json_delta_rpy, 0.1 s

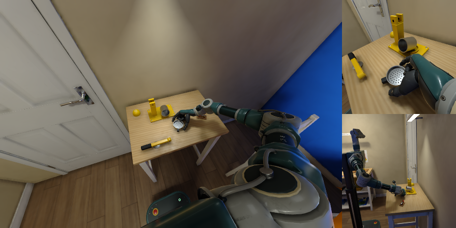R 492 -230 19, -30 60 -74, 90 43 -2, 58, tips 15 -3 124, 15 96 125, 7 44 73, -10 40 63, -22 40 58. Camera 123 -33 651, 58 -22 -78, -36 -93 0

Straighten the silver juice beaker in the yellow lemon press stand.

{"arm": {"position": {"x": 1.0, "y": -0.7, "z": 4.1}, "ring": {"ring_x": 0.0, "ring_y": -0.1, "ring_z": 1.4}}}
